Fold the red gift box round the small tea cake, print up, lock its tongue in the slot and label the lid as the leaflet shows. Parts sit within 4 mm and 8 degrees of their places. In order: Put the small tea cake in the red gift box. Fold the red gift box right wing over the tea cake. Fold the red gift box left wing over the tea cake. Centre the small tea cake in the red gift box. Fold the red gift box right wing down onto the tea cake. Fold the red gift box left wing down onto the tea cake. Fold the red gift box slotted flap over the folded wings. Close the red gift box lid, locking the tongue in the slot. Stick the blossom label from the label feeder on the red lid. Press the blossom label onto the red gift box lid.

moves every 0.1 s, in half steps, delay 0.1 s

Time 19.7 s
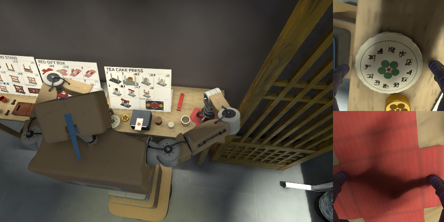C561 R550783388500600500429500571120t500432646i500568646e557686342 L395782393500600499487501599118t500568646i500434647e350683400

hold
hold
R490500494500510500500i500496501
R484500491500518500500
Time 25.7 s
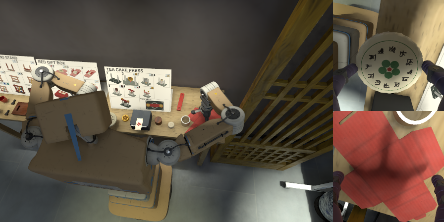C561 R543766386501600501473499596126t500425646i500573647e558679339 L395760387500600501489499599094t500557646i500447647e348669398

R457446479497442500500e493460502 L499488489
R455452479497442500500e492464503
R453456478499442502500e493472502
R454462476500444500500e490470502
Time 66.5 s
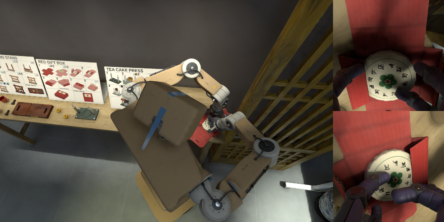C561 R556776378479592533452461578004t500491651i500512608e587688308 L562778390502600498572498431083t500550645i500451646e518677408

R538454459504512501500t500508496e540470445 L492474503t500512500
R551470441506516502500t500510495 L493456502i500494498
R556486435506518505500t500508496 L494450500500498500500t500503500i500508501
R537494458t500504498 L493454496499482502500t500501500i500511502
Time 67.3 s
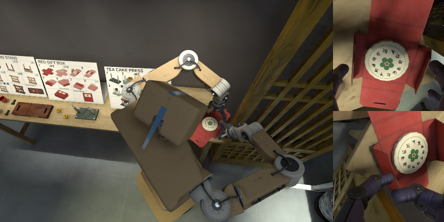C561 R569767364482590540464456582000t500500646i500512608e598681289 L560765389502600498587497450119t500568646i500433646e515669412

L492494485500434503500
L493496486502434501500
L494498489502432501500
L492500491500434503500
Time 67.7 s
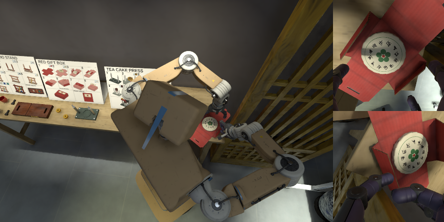C561 R569767364482590540463456582000t500500646i500512608e598681289 L559764386501600499600499498118t500567646i500433646e515671412

L492500491499436502500
L492502491500434500500e504506493
L492506491502434501500e505500491
L494518492502448501500e507514492
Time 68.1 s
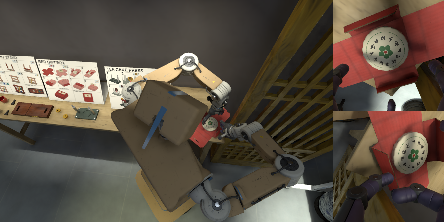C561 R569767364482590540463456582000t500500646i500512608e598681289 L557765384500600500585500552118t500567646i500433646e516674412

L495530493502460501500
L495538496500478500500
L496540499
L497524500
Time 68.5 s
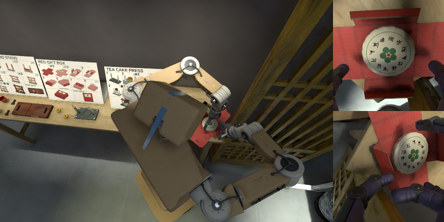C561 R569767364482590540463456582000t500500646i500512608e598682289 L557772383500600500569500572118t500567646i500433646e517678410

L497508500
hold
hold
hold
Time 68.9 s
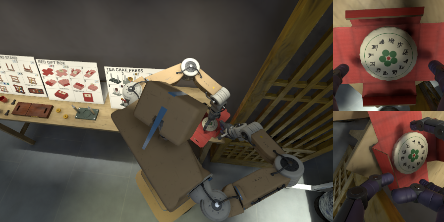C561 R569767364482590540463456582000t500500646i500512608e598682289 L557775383500600500570500572118t500567646i500433646e517681410

hold
L496496502
hold
hold
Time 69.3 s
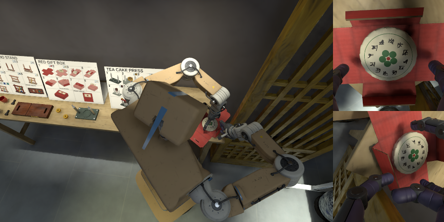C561 R569767364482590540463456582000t500500646i500512608e598682289 L557775384500600500570500572118t500567646i500433646e517681410

L496498499
hold
hold
L496520499
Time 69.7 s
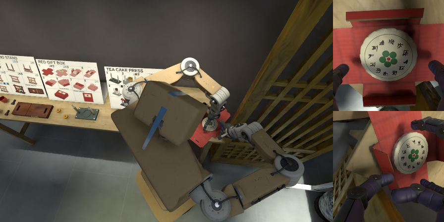C561 R569767364482590540463456582000t500500646i500512608e598682289 L557775384500600500570500572118t500567646i500433646e517681411

L496542499
L497542497
L496528499
L496516499
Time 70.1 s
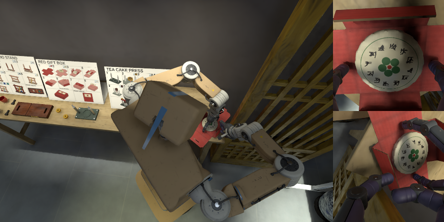C561 R569767364482590540463456582000t500500646i500512608e598682289 L556782383500600500570500572118t500567646i500433646e518685410

L496504502
L488504508
L481504516
L476502522i500501501
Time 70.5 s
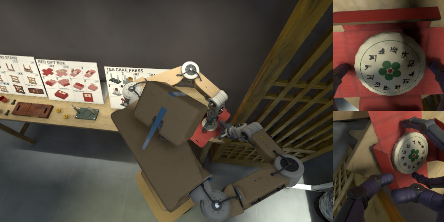C561 R569767364482590540463456582000t500500646i500512608e598682289 L555783384500600500570500572120t500568646i500432646e517687410

L473502522
L473502522i500503502
L477502520t500498501i500504502
L483502514i500505502
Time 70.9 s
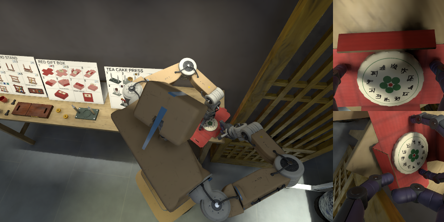C561 R569767364482590540463456582000t500500646i500512608e598682289 L551783388500600500570500572123t500569646i500430646e514686416

hold
Lt500493502i500510503
Lt500488503i500517504
R500500500500504500500 L496502502t500484503i500524504
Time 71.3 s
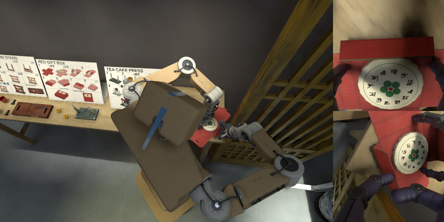C561 R569767364482590540463456582000t500500646i500512608e598682289 L550783389500600500570500572122t500569646i500431646e513686418

R516514506500516500500 L497494500
R529526509501528498500 L501488496
R520530507501522498500 L513490488t500498500i500508501
R505526504 L521494479500500500500t500513498i500483497
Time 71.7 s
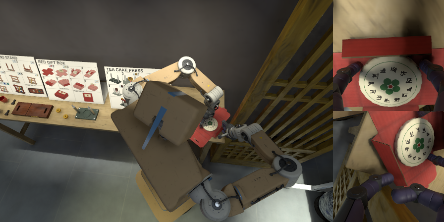C561 R573772366488590542475456586000t500500646i500512608e598685289 L551782389500600500570500572086t500554649i500451650e513685417

R496526502e495516509 L521498476t500513497
R493520502e495512509 L516498482
Re496508507 L508496491t500503499
hold
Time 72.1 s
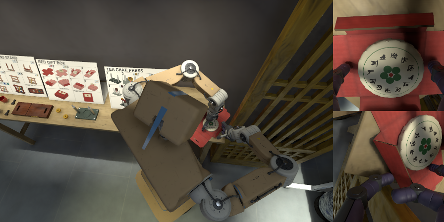C561 R573777366488590542476456587000t500500646i500512608e597688291 L555782385499600500570500572116t500567646i500434647e517686411

L497498500
R498498499 L497498500
R498502499 L500498497
hold
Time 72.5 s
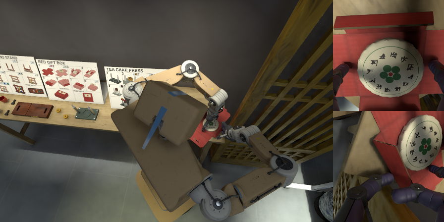C561 R573777367488590542476456586000t500500646i500512608e597689290 L555782385500600500570500572118t500567646i500433647e517686411

R497500500 L500498497
L498496499
hold
hold
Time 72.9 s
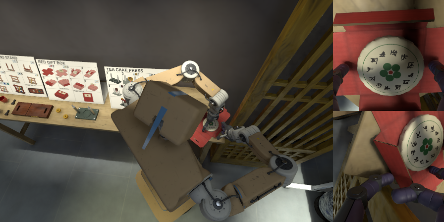C561 R573778367488590542476456586000t500500646i500512608e597689291 L556782384500600500570500572118t500567646i500433647e517686411

hold
hold
L497498500
R496498499
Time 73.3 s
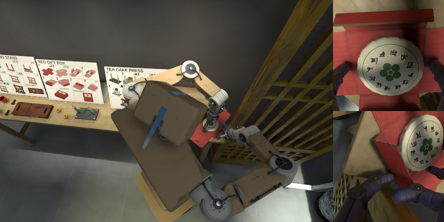C561 R573778367488590542476456586000t500500646i500512608e597689291 L556782384500600500570500572118t500567646i500433647e517686411

hold
hold
L501498498t500498500i500501500
L507498498t500494500i500504500
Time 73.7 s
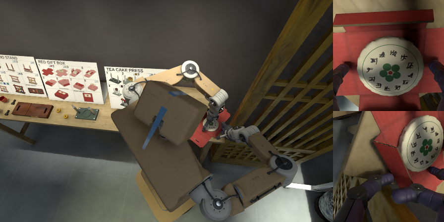C561 R573778367488590542476456586000t500500646i500512608e597689291 L556782384500600500570500572118t500567646i500433647e517686411

L505498497
Li500504500
Lt500500501i500504501
Lt500489502i500520502
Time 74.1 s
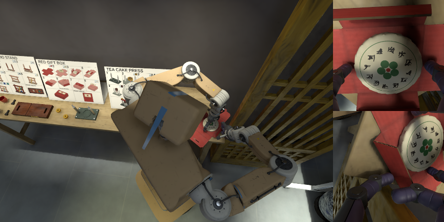C561 R573778367488590542476456586000t500500646i500512608e597689291 L557782384500600500570500572108t500562646i500438647e518686409

Lt500497501i500507501
Lt500487501i500520501
Lt500495500i500508500
Lt500497500i500504500
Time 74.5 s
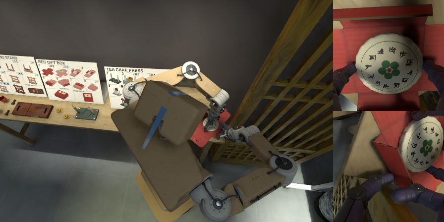C561 R573778367488590542476456586000t500500646i500512608e597689291 L557782384500600500570500572095t500557648i500446648e518686409

Li500504500
Lt500490500i500514500
Lt500484500i500524499
hold
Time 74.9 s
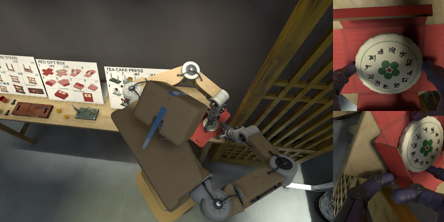C561 R573778367488590542476456586000t500500646i500512608e597689291 L557782384500600500570500572095t500557647i500446648e518686409

Lt500481500i500527498
hold
hold
L497490500
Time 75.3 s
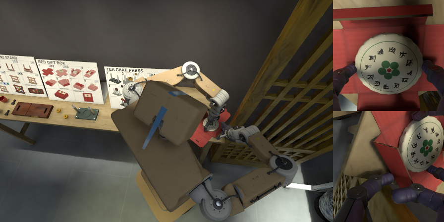C561 R573778367488590542476456586000t500500646i500512608e597689291 L557782384500600500570500572094t500556647i500446647e518686409

L497486500
R496496502 L496490499
R496496505500498500500
R495498506 L488496505
